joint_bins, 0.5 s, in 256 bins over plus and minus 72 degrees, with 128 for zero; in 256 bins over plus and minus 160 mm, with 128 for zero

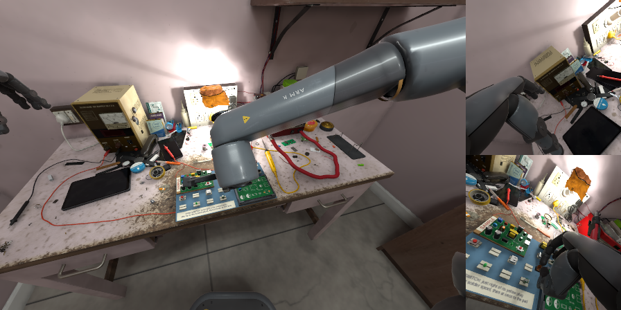R joints 123 49 -104 122 -105 62 -79, 425 23 71, 1 1 -100, 100 8 1, 0, tips 17 37 107, 25 54 109, 6 45 63, -14 43 56. L joints -15 93 49 109 87 -88 28, 468 499 283, -1 0 -100, -98 -20 1, 96, tips 17 13 122, 29 -106 123, 6 -107 125, -18 -107 121. Torso joints 465. Base. Head 0 43. Camera 133 0 465, 73 0 -68, 0 -100 0

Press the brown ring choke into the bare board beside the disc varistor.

126 150 118 141 118 122 122 0 128 128 128 128 128 128 128 128 128 128 128 128 128 128 128 128 128 128 128 255 128 128 128 128 128 128 128 128 128 128 128 128 128 128 128 128 128 128
